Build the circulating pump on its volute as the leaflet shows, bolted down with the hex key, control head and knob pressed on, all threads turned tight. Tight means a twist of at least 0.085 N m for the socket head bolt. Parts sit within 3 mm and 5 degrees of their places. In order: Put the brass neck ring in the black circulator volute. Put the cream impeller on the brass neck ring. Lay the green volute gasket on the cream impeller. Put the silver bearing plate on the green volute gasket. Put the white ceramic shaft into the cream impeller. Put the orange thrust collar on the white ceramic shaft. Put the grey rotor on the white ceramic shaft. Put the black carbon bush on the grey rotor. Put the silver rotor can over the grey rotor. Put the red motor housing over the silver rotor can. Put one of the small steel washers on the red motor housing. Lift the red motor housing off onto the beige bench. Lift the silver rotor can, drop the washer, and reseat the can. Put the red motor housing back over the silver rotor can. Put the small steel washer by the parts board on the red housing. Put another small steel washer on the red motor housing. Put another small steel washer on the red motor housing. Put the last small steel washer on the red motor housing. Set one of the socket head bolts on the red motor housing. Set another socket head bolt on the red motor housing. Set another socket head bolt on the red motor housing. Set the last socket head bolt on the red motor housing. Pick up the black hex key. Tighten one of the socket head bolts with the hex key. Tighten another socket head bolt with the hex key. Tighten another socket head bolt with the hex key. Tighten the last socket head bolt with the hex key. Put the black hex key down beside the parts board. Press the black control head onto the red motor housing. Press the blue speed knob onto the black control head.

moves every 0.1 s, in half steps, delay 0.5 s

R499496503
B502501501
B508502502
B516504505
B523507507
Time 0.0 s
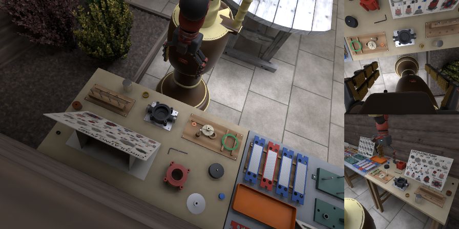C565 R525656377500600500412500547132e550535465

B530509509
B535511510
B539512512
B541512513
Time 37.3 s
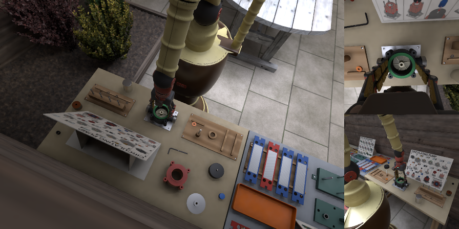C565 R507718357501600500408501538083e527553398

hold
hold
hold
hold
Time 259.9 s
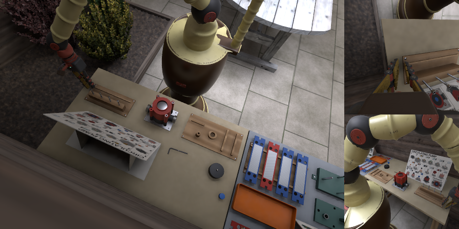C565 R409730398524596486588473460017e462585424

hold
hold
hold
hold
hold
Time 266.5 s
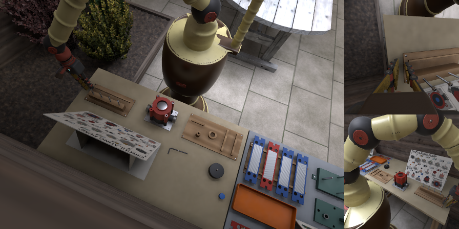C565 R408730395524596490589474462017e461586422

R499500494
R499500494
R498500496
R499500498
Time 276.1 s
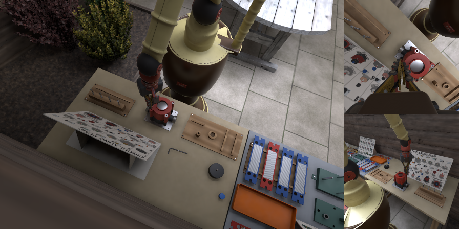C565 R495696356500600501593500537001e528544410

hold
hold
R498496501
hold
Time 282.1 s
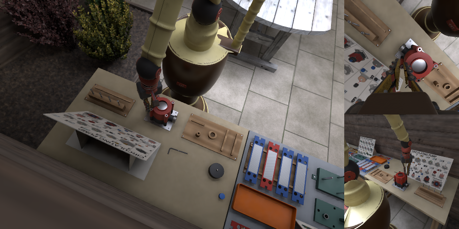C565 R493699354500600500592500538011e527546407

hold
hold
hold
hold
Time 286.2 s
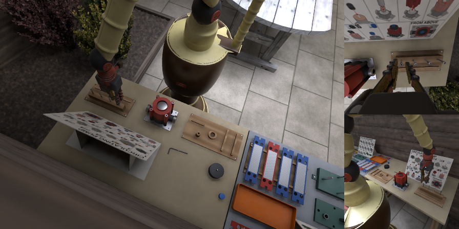C565 R453706365501600501408500539023e503555407

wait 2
R502510499499500503500
R502522499
R504528498
R502520499
R503510501
hold
R504498503
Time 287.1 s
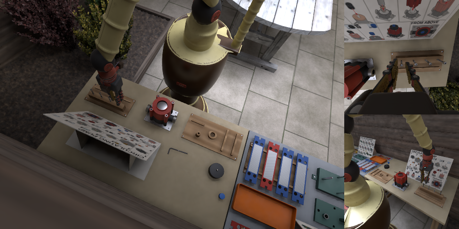C565 R453708365500600500408500539023e503555407

R504498503500500500477
hold
R501496502
hold
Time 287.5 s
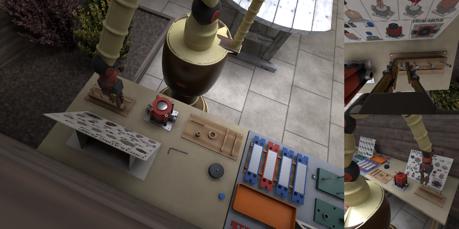C565 R452712364499600500408499539023e501558405

hold
hold
hold
hold
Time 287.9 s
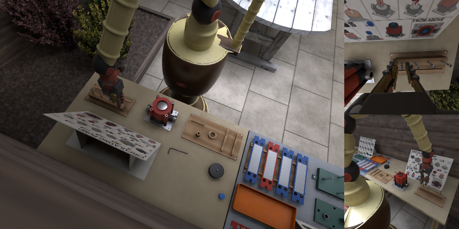C565 R453712365500600500408499539023e501558405

hold
hold
hold
hold
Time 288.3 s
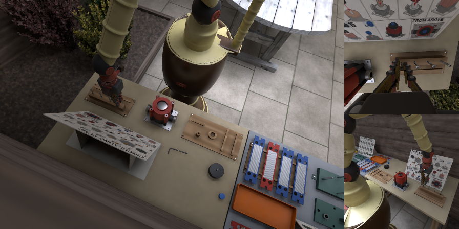C565 R452712365500600500408500539009e501558405

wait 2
R503482501
R503464501
R504442500
R510428502
R531420499500504500500
R560420498499508498500
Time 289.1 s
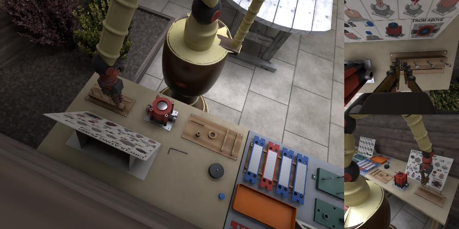C565 R452712365500600500408500539008e501558405

R586424495500512500500
R601428494500516500500
R610436494501518497500
R613442495500518496500
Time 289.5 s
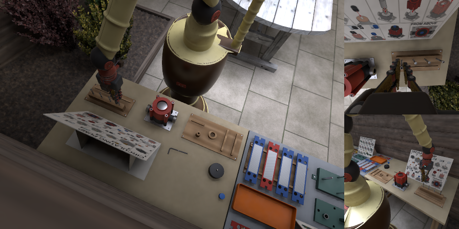C565 R453702365499600500408499539008e506552409

R615450496501518497500
R620458496501518497500
R622472495498518496500
R617484495498518496500
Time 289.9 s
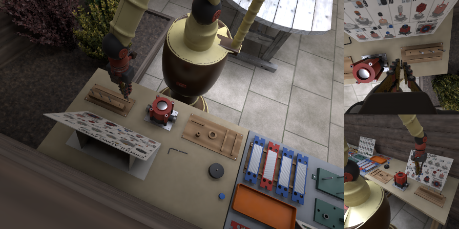C565 R469686364498600500411498546008e522542417

R600502497500516496500
R578514497500512496500
R550520496500508496500
R529516498499506498500
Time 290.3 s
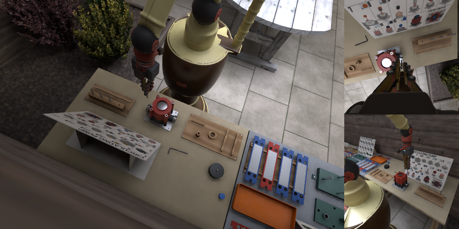C565 R492676362498600500418498557008e537536426

hold
hold
R500498504
R499498503
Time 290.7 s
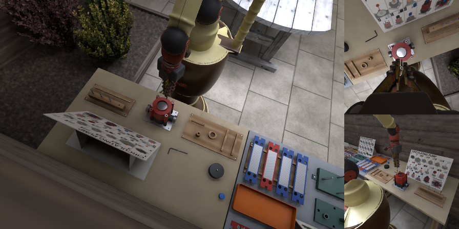C565 R513676361498600500425499566008e544535431

hold
hold
R496498502
R495498503
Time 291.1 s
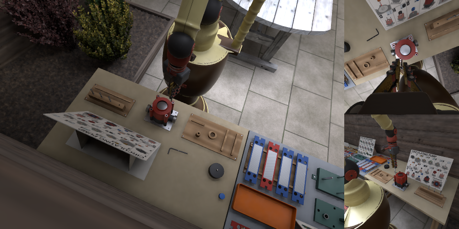C565 R517678361499600500427499568008e545535430

hold
hold
hold
hold
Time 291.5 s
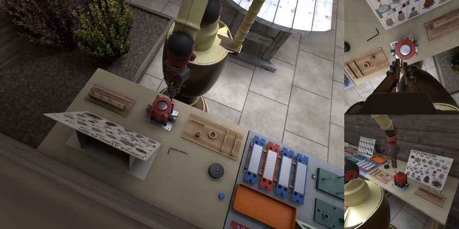C565 R517678361499600500427499568008e545535430

hold
hold
hold
hold
hold
R500496504
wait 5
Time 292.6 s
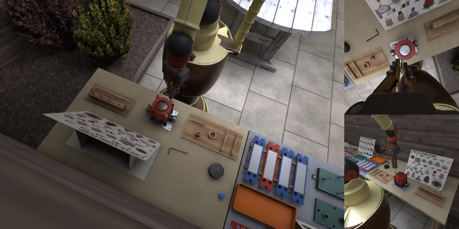C565 R517679361499600500427499568008e545535430

hold
R499498503
R502500504
R505502502499500498500
R508504503
R508504503
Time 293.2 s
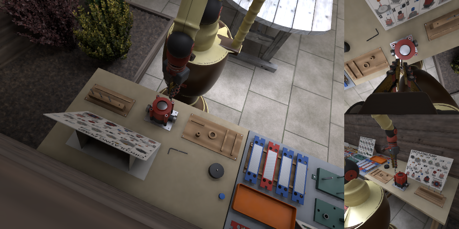C565 R517678361499600500427499568008e545535430

R508504503
R505504502
R504506503
R502508504
R500508504
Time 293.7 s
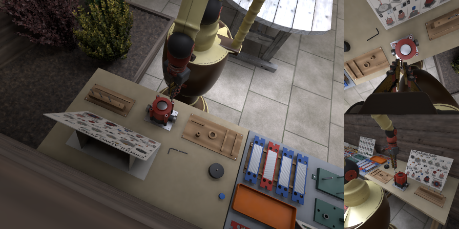C565 R518679361500600500427500568008e545535430

R498506505
R497506506
R497508506
R499498503
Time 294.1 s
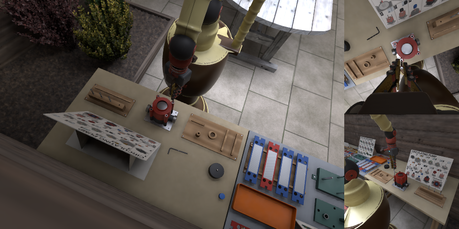C565 R519681361500600500427500568008e545535429

R499498503
R499498503
hold
hold
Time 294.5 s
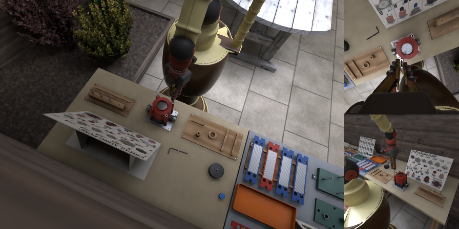C565 R519682361500600499427500568008e544536428

hold
R498498505
R498500505
hold
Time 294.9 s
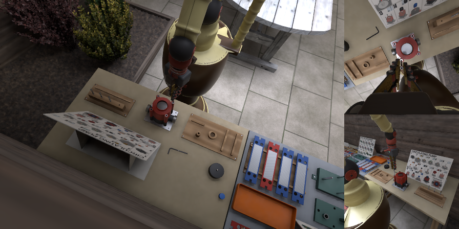C565 R519682361500600500427500568008e544536428

R500502504
hold
hold
R501502506
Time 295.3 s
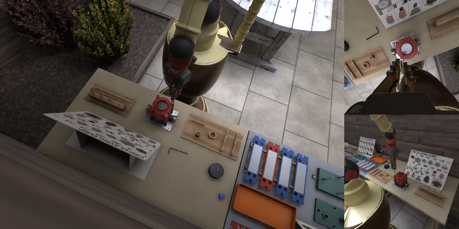C565 R519682361500600500427500568008e544536428

hold
R499502507
R497502506
R496502505
R496500502
R497500499
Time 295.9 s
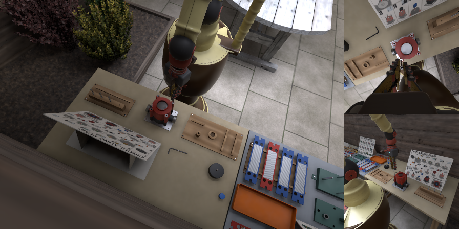C565 R519682362500600499427500568008e544536428

R499500498500500500500
R502500499
R503500501
R505500504
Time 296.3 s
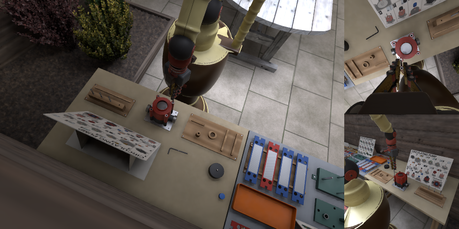C565 R519682362500600499427501568008e544536428

R504500507
R502500508
R497500506
hold
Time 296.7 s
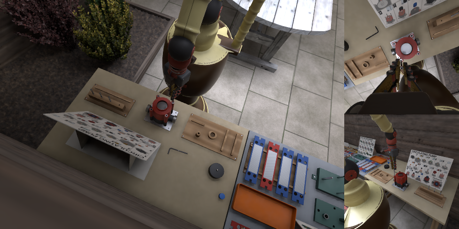C565 R519682361500600500427500568008e544536428

hold
R496500502
hold
hold
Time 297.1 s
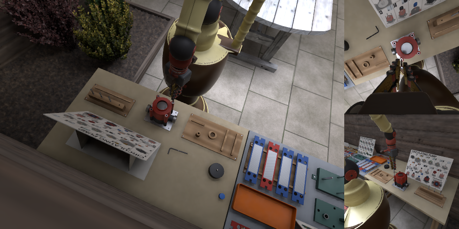C565 R520682362500600499427500568008e544536429

hold
R499502503
R499506503
R499508503
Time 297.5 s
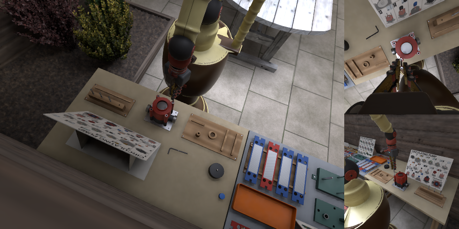C565 R519682362501600500427501568008e544536428

R499498503
hold
hold
R499498503
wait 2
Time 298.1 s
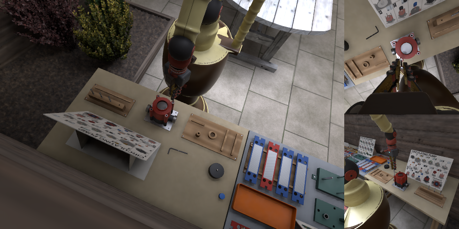C565 R519682362500600500427501568008e544536428

R499496503
R496488502
R494480501
R488476499
R486480499
R488486499
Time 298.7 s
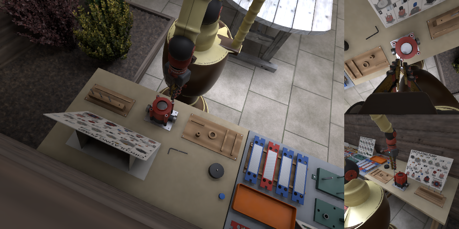C565 R519682362500600500427500568008e544536428

hold
hold
hold
hold
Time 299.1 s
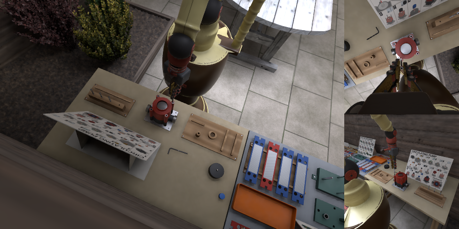C565 R518680362500600500427500568008e545535430

hold
hold
R501498502
R504500503
R505502502503500501500
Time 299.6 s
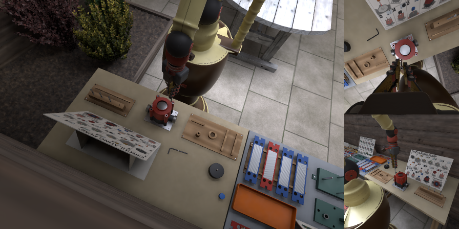C565 R517678361500600500427500568008e545535430

R506504503
R508504503503500501500
R509504504503498501500
R508504503
R505506502501500502500
R504508503
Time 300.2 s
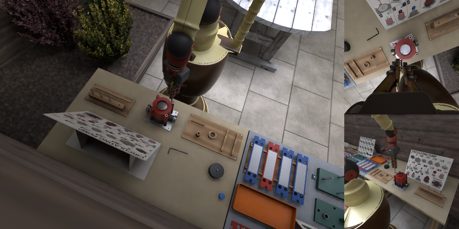C565 R517679361500600500427500568008e545535430

R500508504
R498506505
R497506506
R498506505
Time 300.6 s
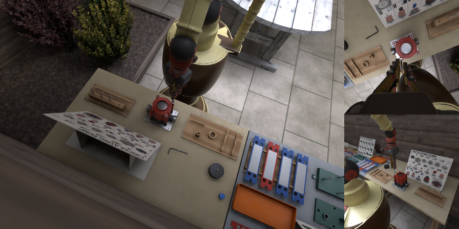C565 R519680361499600503426498567008e545535428

R498510505
R499498503
hold
R499498503
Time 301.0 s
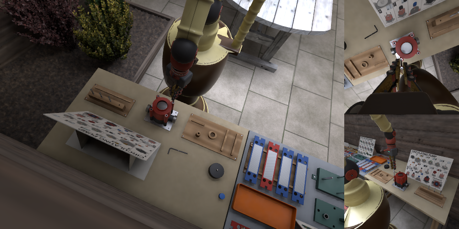C565 R520682361498600503426497567008e544536427

hold
hold
hold
R498500505
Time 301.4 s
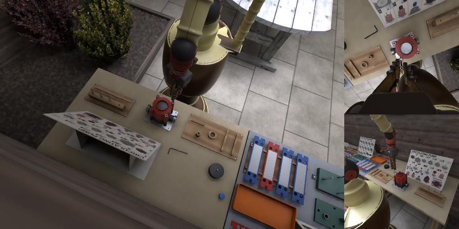C565 R520682361499600503426497568008e544536427

R498502505
hold
R500502504
hold
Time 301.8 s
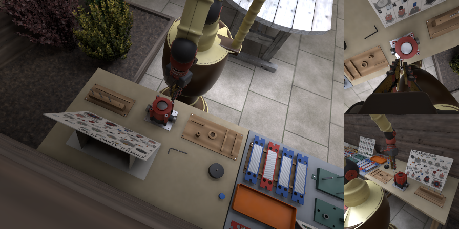C565 R520682361498600503426497568008e544536427

R501502506
R500502509
hold
R497502506502500499500
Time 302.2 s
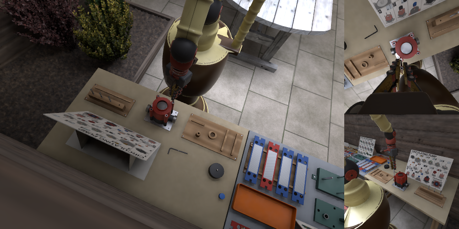C565 R519682362499600502426497568008e544536427

R496502505
R494502501
R496500500
R500500500
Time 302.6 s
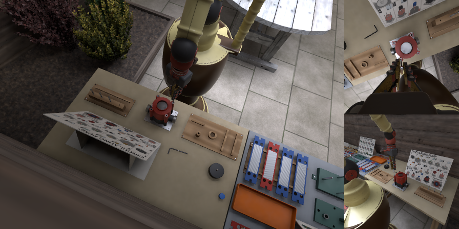C565 R520682362498600502426497568008e544536427

R502500499
R503500501
R505500504
R504500507
